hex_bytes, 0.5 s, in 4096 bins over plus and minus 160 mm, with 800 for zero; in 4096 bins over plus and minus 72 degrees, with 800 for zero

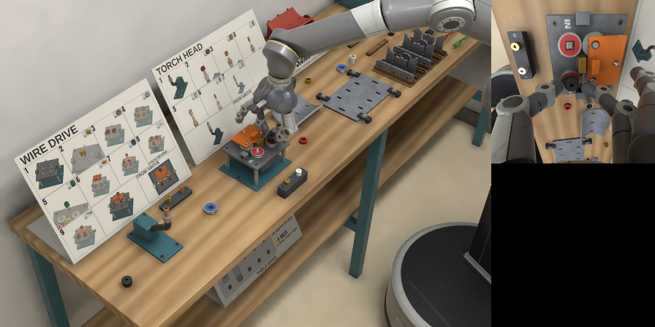R 76 1234 1479, -7 99 7, -71 -10 70, 28, tips 0 -28 176, 30 95 176, 0 23 178, -30 95 176. Base. Camera 2221, 0 68 74, 100 0 0

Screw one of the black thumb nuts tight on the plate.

8017FE7FC7FD8A91D3CFB800800800800957723800800800800955730800800800
